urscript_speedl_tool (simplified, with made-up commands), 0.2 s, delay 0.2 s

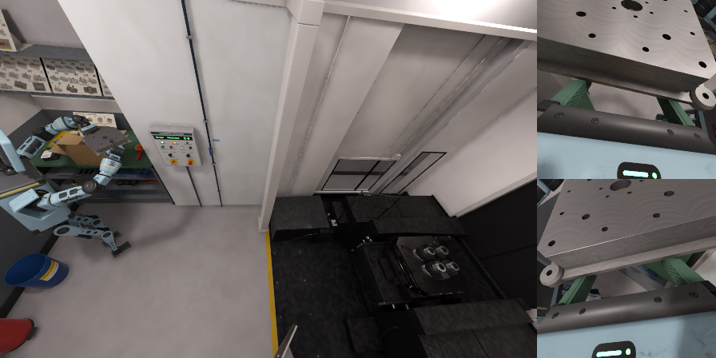R -1203 1176 1147, -68 51 53, 62 1 78, 110. L -1401 1178 1292, 72 51 -47, -56 1 -83, 110. Base. Camera 2476, 8 78 63, 99 -11 0

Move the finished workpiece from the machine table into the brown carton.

right: speedl(in_tool([0.000, 0.000, 0.000, 0.00, 0.00, 0.00]), a=5)
right: rq_move(0)
left: speedl(in_tool([0.000, 0.000, 0.000, 0.00, 0.00, 0.00]), a=5)
left: rq_move(0)
set_base([0.000, 0.000, 0.12])
